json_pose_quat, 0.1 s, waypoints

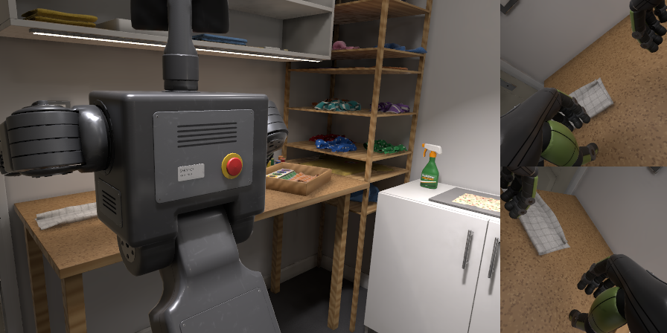R 612 -244 130, 0 0 -100, 84 54 0, 31, tips 15 24 124, 21 70 125, 4 70 125, -12 70 122, -28 72 109. L 552 -67 130, 0 0 -100, -100 -8 0, 31, tips 15 -24 124, 21 -70 126, 4 -70 126, -13 -70 122, -28 -72 109. Base. Camera -569 338 453, 74 -63 -22, -64 -76 3
{"right": {"position": [0.612, -0.244, 0.130], "rotation": [0.001, 0.479, 0.878, 0.002], "gripper": 0.031, "thumb": [0.015, 0.024, 0.124], "index": [0.021, 0.070, 0.125], "middle": [0.004, 0.070, 0.125], "ring": [-0.012, 0.070, 0.122], "little": [-0.028, 0.072, 0.109]}, "left": {"position": [0.552, -0.067, 0.130], "rotation": [0.000, -0.736, 0.677, -0.003], "gripper": 0.031, "thumb": [0.015, -0.024, 0.124], "index": [0.021, -0.070, 0.126], "middle": [0.004, -0.070, 0.126], "ring": [-0.013, -0.070, 0.122], "little": [-0.028, -0.072, 0.109]}, "base": [0.000, 0.000, 0.000]}

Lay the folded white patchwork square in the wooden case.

{"right": {"position": [0.612, -0.245, 0.130], "rotation": [0.005, 0.476, 0.880, -0.001]}, "left": {"position": [0.553, -0.067, 0.130], "rotation": [0.001, -0.736, 0.677, -0.002], "thumb": [0.015, -0.024, 0.125]}, "base": [0.001, 0.035, 0.000]}
